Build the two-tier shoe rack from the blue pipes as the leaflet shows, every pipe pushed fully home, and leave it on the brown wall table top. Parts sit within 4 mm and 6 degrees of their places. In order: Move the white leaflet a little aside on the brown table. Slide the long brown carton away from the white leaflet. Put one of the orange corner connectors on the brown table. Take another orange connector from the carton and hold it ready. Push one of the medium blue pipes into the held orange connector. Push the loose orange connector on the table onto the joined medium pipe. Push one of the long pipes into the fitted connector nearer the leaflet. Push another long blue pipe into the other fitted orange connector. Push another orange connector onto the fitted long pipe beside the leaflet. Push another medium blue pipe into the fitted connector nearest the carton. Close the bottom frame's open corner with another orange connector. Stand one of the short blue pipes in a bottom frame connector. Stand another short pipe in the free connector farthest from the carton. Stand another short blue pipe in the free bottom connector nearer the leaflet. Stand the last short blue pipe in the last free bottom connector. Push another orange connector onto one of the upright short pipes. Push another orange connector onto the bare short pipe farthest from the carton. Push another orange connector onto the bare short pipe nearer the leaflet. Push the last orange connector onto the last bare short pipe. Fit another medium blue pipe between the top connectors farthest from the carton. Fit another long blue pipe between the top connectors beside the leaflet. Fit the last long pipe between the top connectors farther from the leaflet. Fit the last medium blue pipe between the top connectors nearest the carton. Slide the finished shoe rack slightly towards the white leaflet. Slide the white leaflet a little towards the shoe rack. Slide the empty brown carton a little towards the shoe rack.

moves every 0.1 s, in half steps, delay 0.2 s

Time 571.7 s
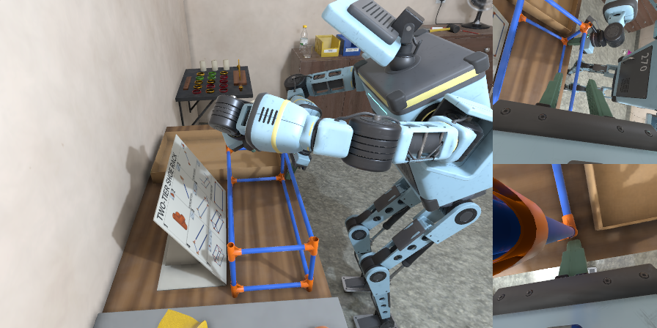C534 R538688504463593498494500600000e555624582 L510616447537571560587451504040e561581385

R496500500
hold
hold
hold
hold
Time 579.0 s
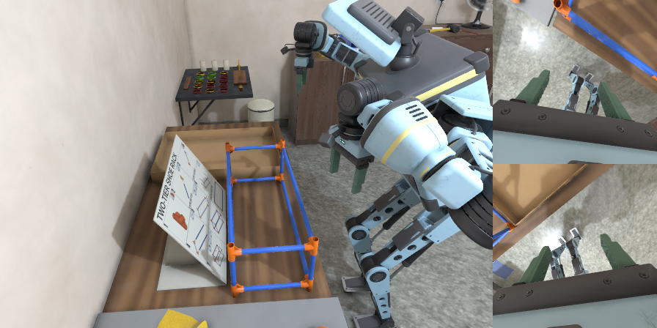C534 R558620571500600500533500594080e599594629 L559620406500600500465500594080e602594348

hold
hold
hold
hold
hold
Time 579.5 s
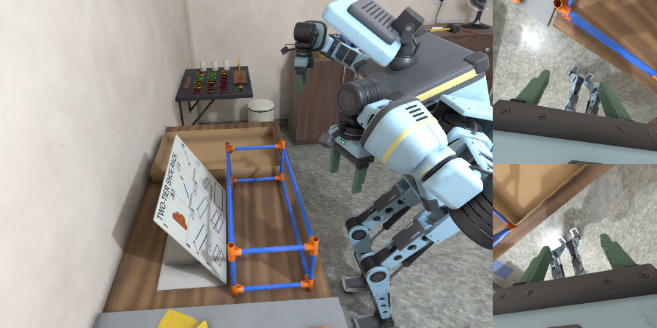C534 R558620571500600500533500594080e599594629 L559620406500600500465500594080e602594348

done
